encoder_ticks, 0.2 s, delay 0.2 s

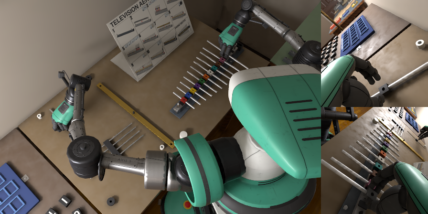R joints 92 35 -79 54 118 -97 -98, 572 -199 878, -1 2 -100, -49 87 3, 13, tips 15 33 124, 23 61 125, 6 61 125, -10 43 56, -22 42 51. L joints 102 68 -105 78 59 -103 126, 474 578 842, -5 9 -99, 45 -89 -11, 27, tips 15 -26 124, 24 -68 126, 7 -68 126, -10 -40 66, -21 -39 59. Torso joints 194. Base. Camera -100 360 1835, 46 -16 -87, -33 -95 0
3090,2443,1153,2662,3395,945,929,13,15,33,124,23,61,125,6,61,125,-10,43,56,-22,42,51,3206,2823,848,2930,2723,881,3485,27,15,-26,124,24,-68,126,7,-68,126,-10,-40,66,-21,-39,59,194,0,0,2048

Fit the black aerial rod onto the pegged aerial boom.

3090,2440,1153,2658,3395,943,930,0,17,51,118,23,54,122,6,52,121,-10,43,55,-21,41,51,3202,2824,847,2926,2719,890,3482,27,15,-26,124,24,-68,126,7,-67,126,-10,-40,66,-21,-39,59,194,0,0,2048
